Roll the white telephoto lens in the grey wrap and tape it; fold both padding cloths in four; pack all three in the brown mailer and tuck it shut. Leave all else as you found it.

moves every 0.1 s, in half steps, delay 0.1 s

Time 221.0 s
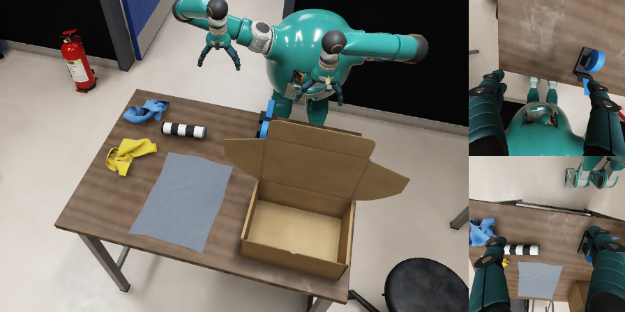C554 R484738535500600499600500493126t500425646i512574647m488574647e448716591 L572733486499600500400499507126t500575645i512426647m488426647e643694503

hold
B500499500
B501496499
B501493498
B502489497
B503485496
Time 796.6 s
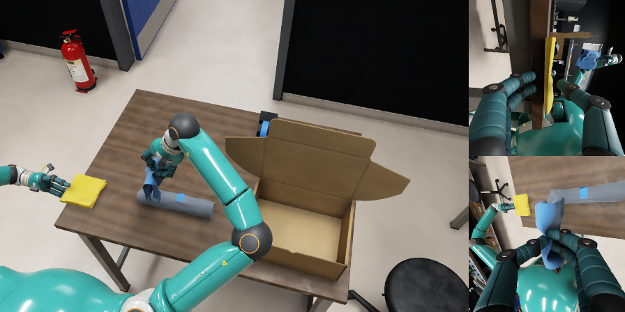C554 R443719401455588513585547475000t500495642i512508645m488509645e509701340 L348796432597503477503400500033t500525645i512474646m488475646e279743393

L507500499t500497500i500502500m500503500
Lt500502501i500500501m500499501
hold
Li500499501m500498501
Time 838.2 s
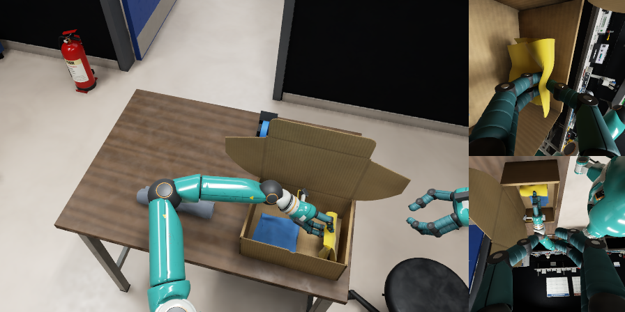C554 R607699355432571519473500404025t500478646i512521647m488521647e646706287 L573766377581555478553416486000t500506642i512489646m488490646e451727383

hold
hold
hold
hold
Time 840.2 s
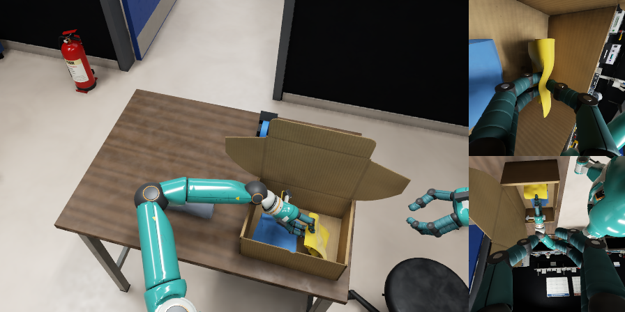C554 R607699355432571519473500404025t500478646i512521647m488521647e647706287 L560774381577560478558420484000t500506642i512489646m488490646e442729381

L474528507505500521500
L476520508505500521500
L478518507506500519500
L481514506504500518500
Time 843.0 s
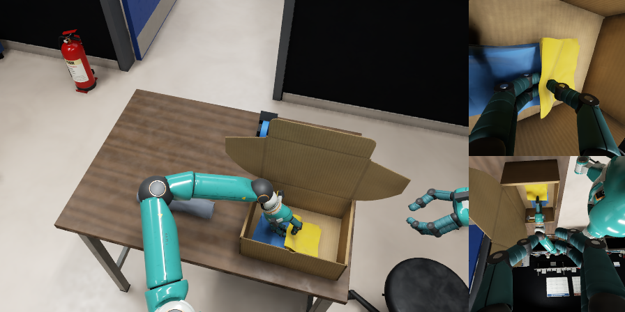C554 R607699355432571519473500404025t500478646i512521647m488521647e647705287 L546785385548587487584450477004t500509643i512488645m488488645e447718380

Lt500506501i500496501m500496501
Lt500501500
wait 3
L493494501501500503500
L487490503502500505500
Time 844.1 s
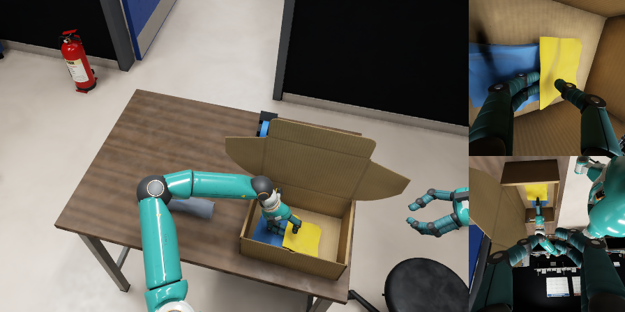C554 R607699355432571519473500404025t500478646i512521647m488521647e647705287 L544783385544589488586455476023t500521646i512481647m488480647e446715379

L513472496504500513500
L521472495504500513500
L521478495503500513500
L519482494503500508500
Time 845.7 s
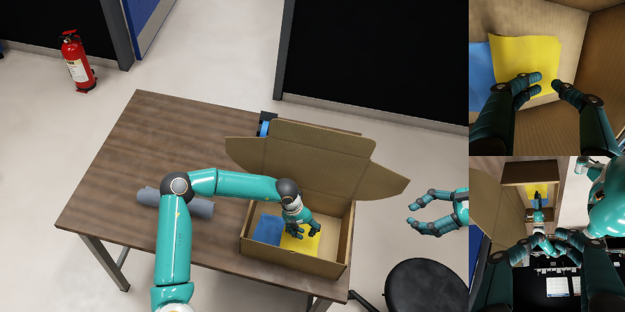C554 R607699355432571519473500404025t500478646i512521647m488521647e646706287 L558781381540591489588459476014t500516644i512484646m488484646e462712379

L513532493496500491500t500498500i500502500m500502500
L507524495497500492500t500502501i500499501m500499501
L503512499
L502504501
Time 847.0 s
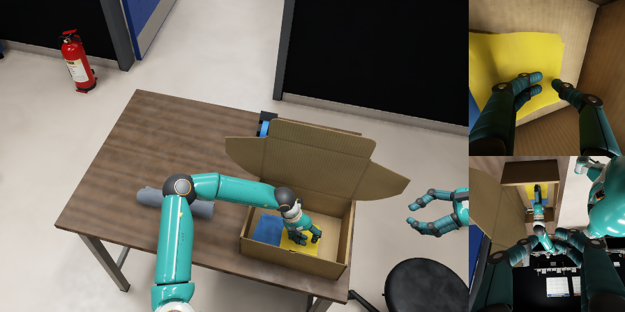C554 R607699355432571519473500404025t500478646i512521647m488521647e647706287 L561789380545588487585453477013t500516645i512486646m488485646e462718382

hold
L500504500
Li500498501
Li500497501m500498501
hold
L500502500
Li500497501m500498501
Li500496501m500497501
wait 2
L503504499
L508502497
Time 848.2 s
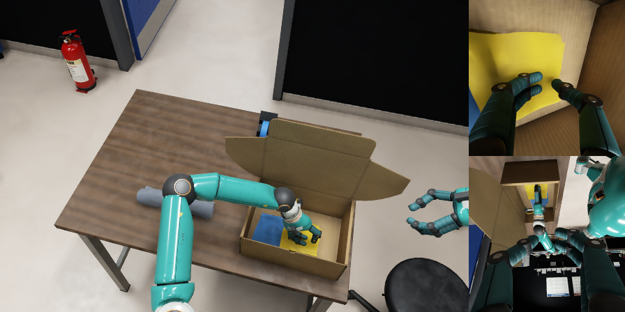C554 R607699355432571519473500404025t500478646i512521647m488521647e647706287 L561789380545588487585453477014t500516645i512485646m488485646e462718382

L513502496
L519504494i500497501
L524504492
L529502492
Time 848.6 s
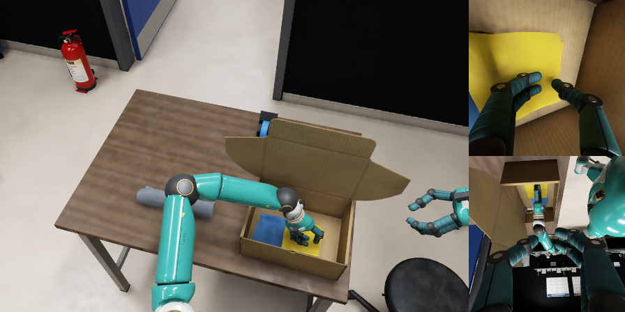C554 R606699355432571519473500404025t500478646i512521647m488521647e646706287 L563789379545588487585453477015t500516645i512484646m488484647e465718382

L531502491
L531502491i500498501
L527502491i500499501
L524502492m500499501
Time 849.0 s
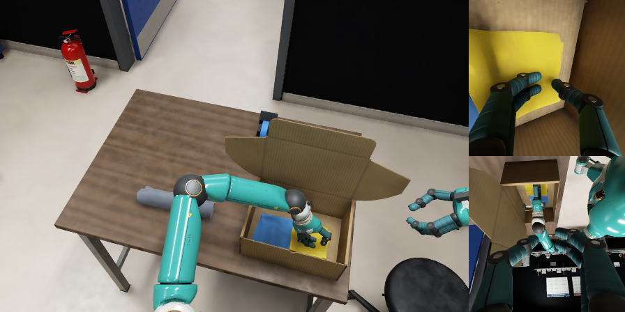C554 R607699355432571519473500404025t500478646i512521647m488521647e646706287 L569789378545588487585453477015t500516645i512484646m488484647e471718381

L519502494i500499501
L513502496i500499501
L508502497m500500501
Li500500501m500501500
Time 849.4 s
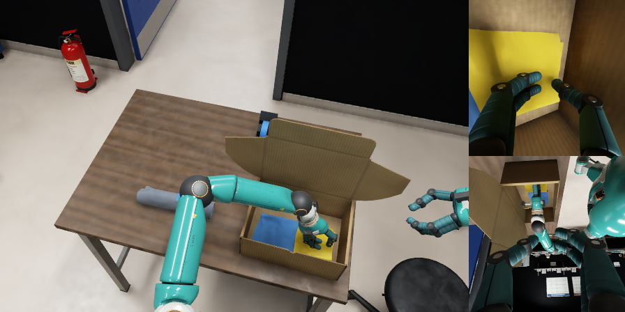C554 R607699355432571519473500404025t500478646i512521647m488521647e646706287 L573789377545588487585453477015t500516645i512484647m488484647e474719381

hold
hold
L498492499
L497482501i500499500m500500499
L495468502i500500499
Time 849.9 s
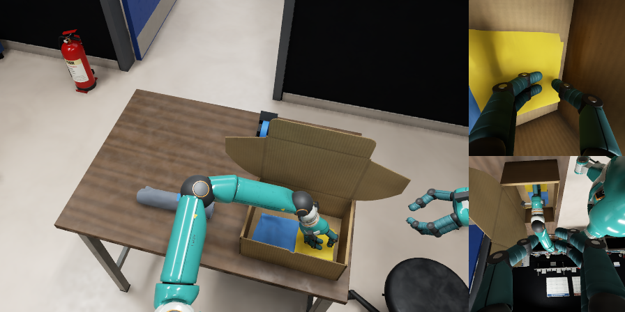C554 R607699355432571519473500404025t500478646i512521647m488521647e647706287 L573788376545588487585453477014t500516645i512484648m488485647e474718381

L490458502t500501500i500500499
L485446503500496500500m500499500
L479436505499492502500t500502500i500498500m500498500
L472420506498484504500t500502500
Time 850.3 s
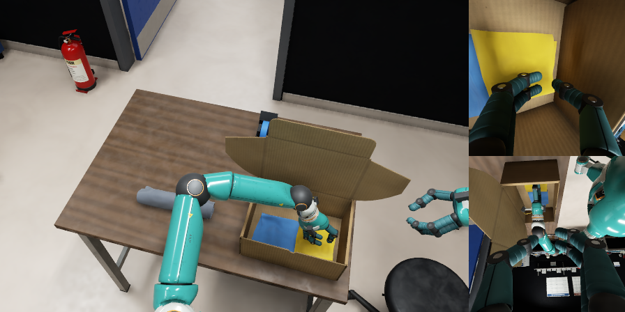C554 R607699355432571519473500404025t500478646i512521647m488521647e647706287 L571780377545588488585453478015t500517645i512484647m488485646e471714380

L465406507497478505500t500503500i500497500m500497500
L460404508496474507500e464438470
L455406508496474507500t500503500i500497500m500497500
L451416508498474508500
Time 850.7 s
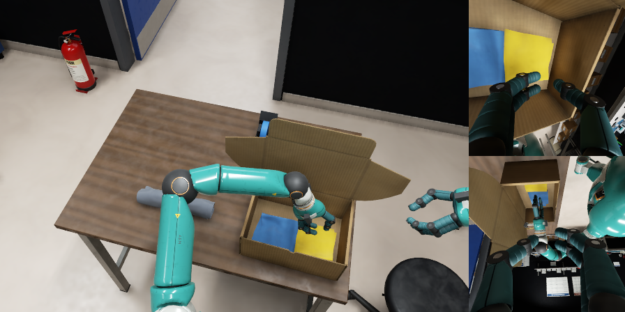C554 R607699355432571519473500404025t500478646i512521647m488521647e647706287 L564761378544589493589455492020t500519645i512482647m488482646e464703375

L448428509498474508500t500503500i500497500m500496500
L445450510496472507500
L444466512496470507500t500504500i500496500m500496500
L441478515496470507500e455502495
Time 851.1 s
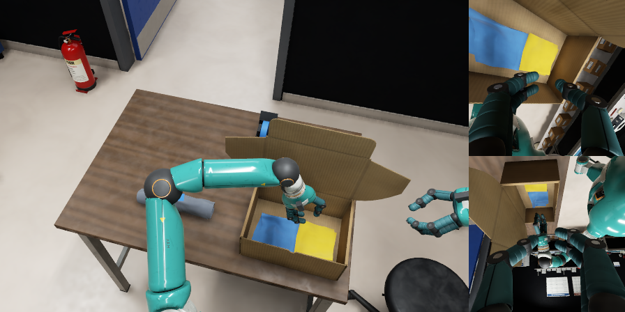C554 R607699355432571519473500404025t500478646i512521647m488521647e646706287 L554746380541591498591459508025t500522645i512479647m488479646e455695370

L436484514496468507500t500504500i500496500m500496500e453512500
L433486517496468507500t500503500i500497500e452514498
L428488517496468507500t500504500i500496500m500496500e452510493
L426488518495468509500m500497500e451510490
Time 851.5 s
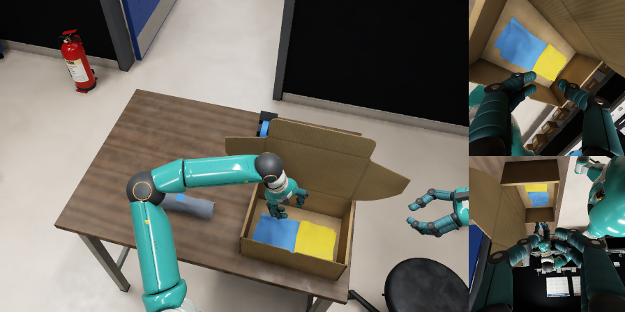C554 R607699355432571519473500404025t500478646i512521647m488521647e647706287 L538741383535593506587465534034t500526645i512475647m488475646e444696368

L425488520495466509500t500504500i500496500m500496500e453514491
L425492520495466509500t500503500i500496500m500496500
L422492521498468508500t500503500i500496500m500496500
L419494521498468508500t500503500i500496500m500496500e453516487
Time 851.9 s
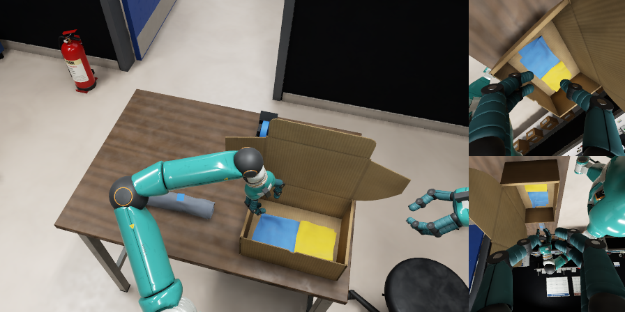C554 R607699355432571519473500404025t500478646i512521647m488521647e647706287 L522739387528595510578471555042t500530646i512471647m488471647e434699366

L421496522495468509500t500504500i500497500e458520490
L422498525495468509500t500504500i500497500m500497500
L423498523496470507500t500504500i500497500m500497500
L423504523497476505500i500497500m500497500
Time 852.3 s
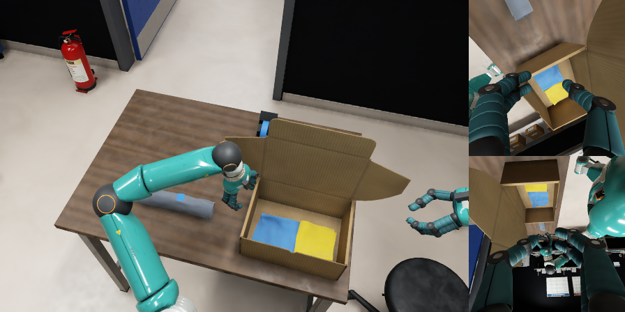C554 R607699355432571519473500404025t500478646i512521647m488521647e647706287 L504738392520597513564477573050t500534645i512467647m488467647e424702363

L424510526497480505500t500503500i500497500m500497500
L425518529497482505500
L425524529497482505500t500503500i500497500m500497500
L422532530499482506500t500502500
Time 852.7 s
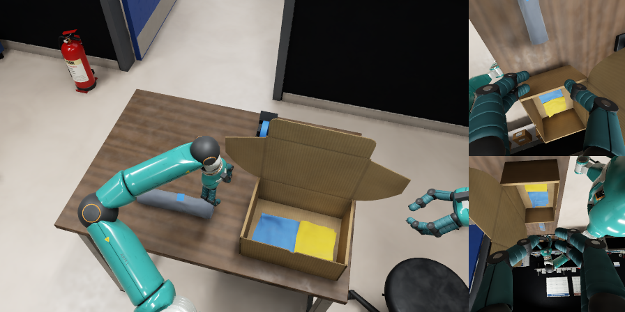C554 R607699355432571519473500404025t500478646i512521647m488521647e646706287 L487740398514598514552481584056t500537645i512464647m488464646e415706359

L421536531500482504500t500502500i500497500m500497500e463520476
L422542534498482504500e465520475
L424544535498482504500t500502500i500498500m500498500e470522480
L430544531498484504500m500498500e475522483
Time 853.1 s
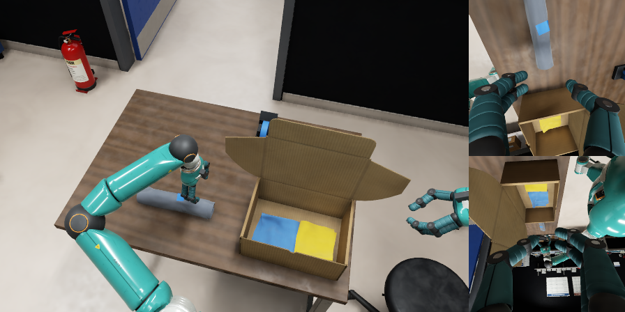C554 R607699355432571519473500404025t500478646i512521647m488521647e647706287 L470748405509599514540483590061t500539645i512462647m488462646e407711354

L438540529500486504500t500502500i500498500m500498500
L450534524500488504500
L459528519498490504500
L468524515499492502500
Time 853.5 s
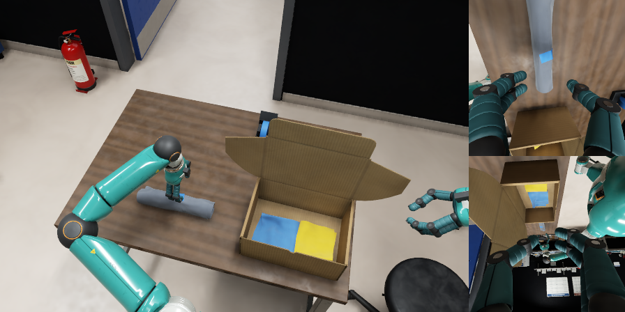C554 R607699355432571519473500404025t500478646i512521647m488521647e646706287 L456756411505599514531485594064t500541645i512460647m488460646e403715350

L478518511
L488508505
hold
hold
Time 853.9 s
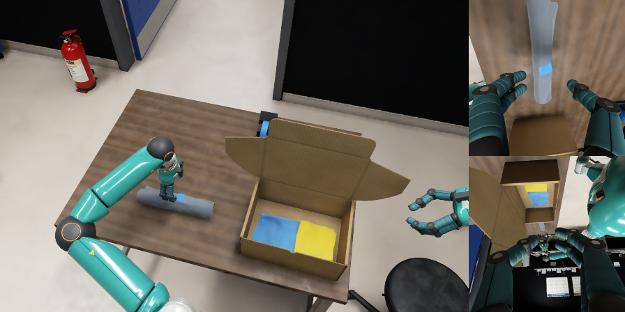C554 R607699355432571519473500404025t500478646i512521647m488521647e646706287 L451760413504599513527486595065t500541645i512460647m488460646e401717349

hold
L500508500500498500500t500502500i500498500m500498500
L500516500t500504500i500496500m500496500
L499524497
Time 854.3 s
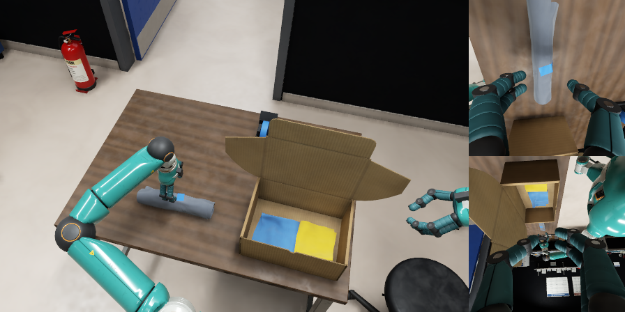C554 R607699355432571519473500404025t500478646i512521647m488521647e646706287 L451761413504599514527486595066t500542645i512459647m488459646e401717349

L497532496t500504500i500496500m500496500
L497540496500498500500t500504500i500496500m500496500
L497548496t500504500i500496500m500496500
L499550497500498500500t500504500i500496500m500496500
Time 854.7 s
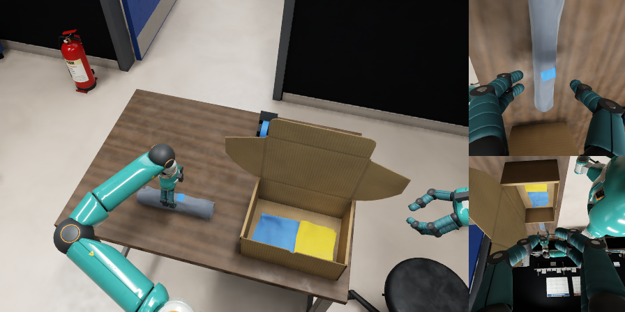C554 R607699355432571519473500404025t500478646i512521647m488521647e646706287 L451768413504599514526486596074t500546645i512455647m488455646e400718349

L498550499
L500550500500498500500
L500550500
L500544500
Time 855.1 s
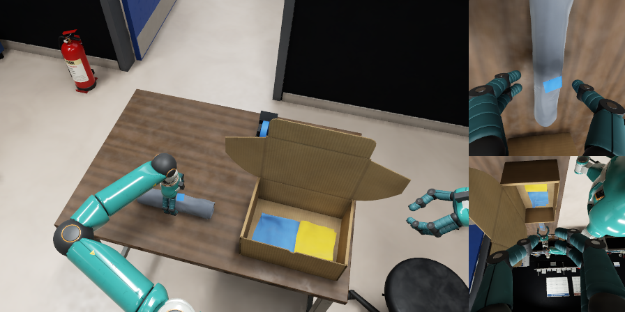C554 R607699355432571519473500404025t500478646i512521647m488521647e646706287 L450778412503599514524486596081t500550645i512452647m488451647e399720348

L499536497
L498526499
L500520500
hold
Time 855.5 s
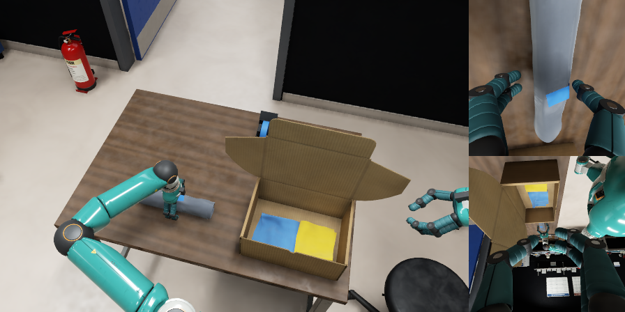C554 R607699355432571519473500404025t500478646i512521647m488521647e646706287 L450787412503599514524486596081t500550645i512451647m488451646e399722349

L500502500
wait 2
Lt500497500i500503500m500503500
L501500503t500494500i500502500
Lt500495500m500503500
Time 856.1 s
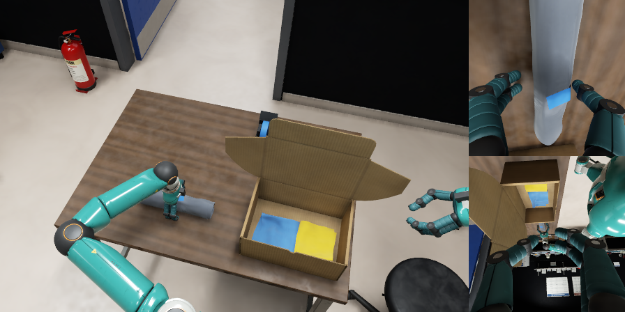C554 R607699355432571519473500404025t500478646i512521647m488521647e646706287 L450788412503599514524486596079t500549645i512452647m488452646e399722349

L503500504i500504500m500505500
Lt500498500m500505500
L501500503i500504500m500505500
Lt500496500i500504500m500504500
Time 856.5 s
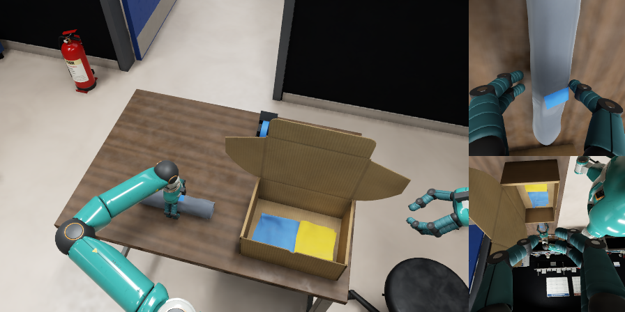C554 R607699355432571519473500404025t500478646i512521647m488521647e646706287 L451788413503599514524486596071t500545645i512456647m488457646e399722350

Lt500498500i500501500m500502500
Lt500492499i500506499m500506499
Lt500498500i500502500m500502500
Lt500497500i500503500m500503500
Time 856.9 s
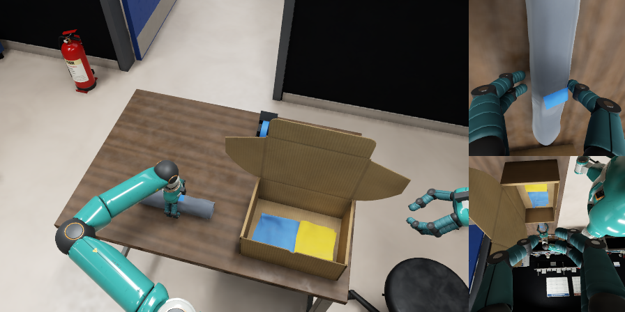C554 R607699355432571519473500404025t500478646i512521647m488521647e646706287 L451788413503599514524486596062t500540645i512460647m488462646e399722350

Lt500492500i500509500m500509500
Lt500488500i500512500m500512500
Lt500488500i500512500m500512500
Lt500495500i500512500m500512500
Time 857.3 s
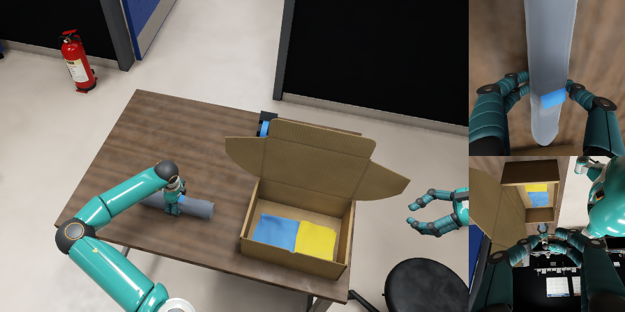C554 R607699355432571519473500404025t500478646i512521647m488521647e646706287 L451788413503599514524486596051t500535645i512466647m488467646e399722350

Lt500492498i500505499m500505499
Lt500484496i500511497m500510497
Lt500477494i500515496m500515496
hold
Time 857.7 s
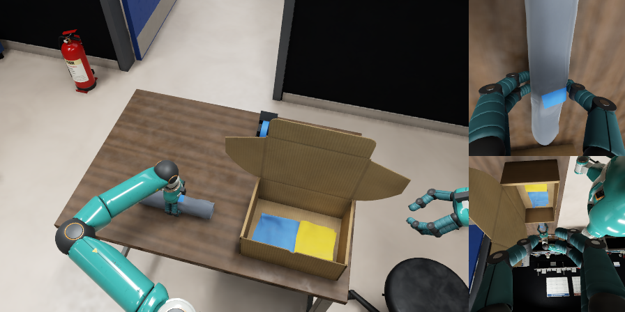C554 R607699355432571519473500404025t500478646i512521647m488521647e646706287 L451788413503599514524486596050t500535646i512468647m488468647e399722350

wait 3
L500496500t500477494i500517496m500517496
L500490500
L500482500
L500476500
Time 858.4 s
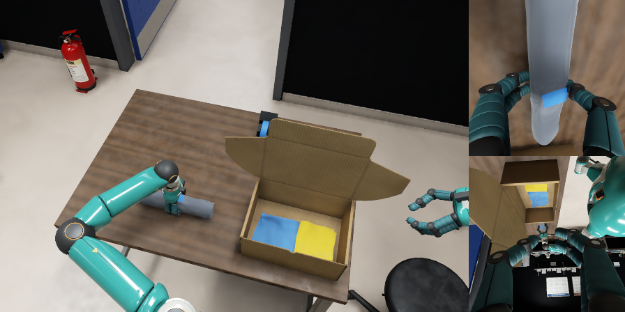C554 R607699355432571519473500404025t500478646i512521647m488521647e646706287 L451787413503599513524486596049t500534646i512468647m488468647e399722350

L502472501
L502472501e502486496
L502470501e500488496
L501472498
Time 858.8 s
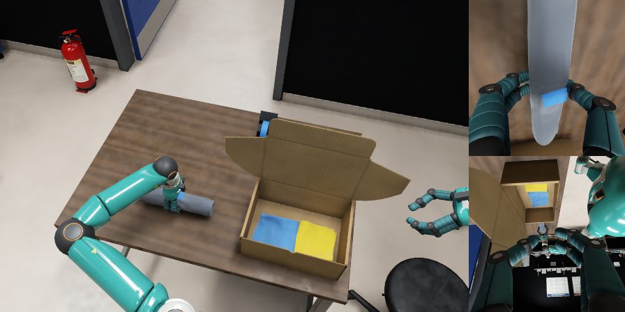C554 R606699355432571519473500404025t500478646i512521647m488521647e646706287 L451782413503599513524486596049t500534646i512468647m488468647e400721349

L499480497
L500484500
L500488500
hold
